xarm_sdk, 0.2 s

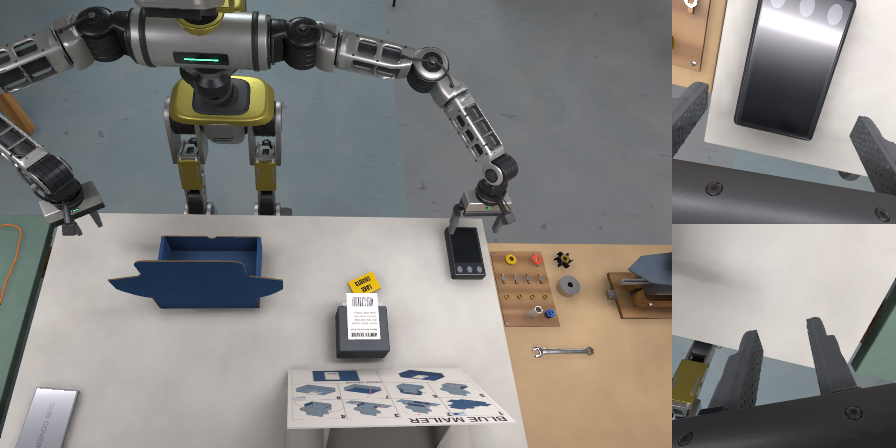R 399 -269 151, 1 -2 -100, 50 -87 2, 35. L 371 681 100, 21 1 -98, 3 -100 0, 110. Base. Camera 937 195 1176, -47 10 -88, 4 100 9
right.set_servo_cartesian([399.2, -268.9, 150.8, 178.6, 0.0, 29.9])
right.set_gripper_position(272)
left.set_servo_cartesian([371.5, 680.7, 100.3, -179.9, -12.3, 1.8])
left.set_gripper_position(849)
base.move(0.0, 0.0, 0.0)

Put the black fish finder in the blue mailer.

right.set_servo_cartesian([399.5, -268.5, 150.6, 178.6, 0.1, 29.9])
left.set_servo_cartesian([379.2, 678.4, 61.8, -179.9, -12.2, 0.0])
left.set_gripper_position(850)
